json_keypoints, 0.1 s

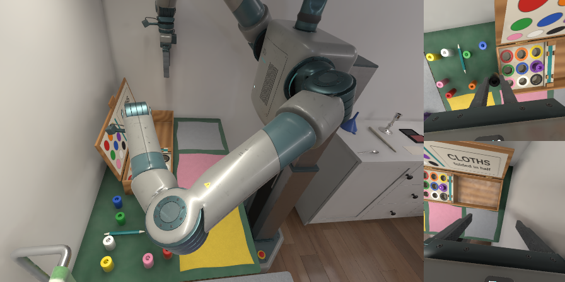R 471 -374 1128, 0 0 -100, 0 -100 0, 128. L 536 125 936, 0 0 -100, 0 -100 0, 30. Camera 429 639 1546, -17 -74 -65, -98 13 12
{"right": {"points": [471.2, -374.0, 1247.6, 470.9, -300.2, 1127.5, 470.9, -448.2, 1127.7]}, "left": {"points": [536.4, 125.0, 1055.7, 536.5, 99.9, 935.7, 536.5, 150.0, 935.7]}}

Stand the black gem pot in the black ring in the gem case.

{"right": {"points": [471.2, -374.8, 1247.3, 471.1, -300.9, 1127.3, 471.1, -448.9, 1127.4]}, "left": {"points": [516.7, 65.8, 1060.7, 516.6, 43.8, 940.7, 516.6, 88.0, 940.7]}}
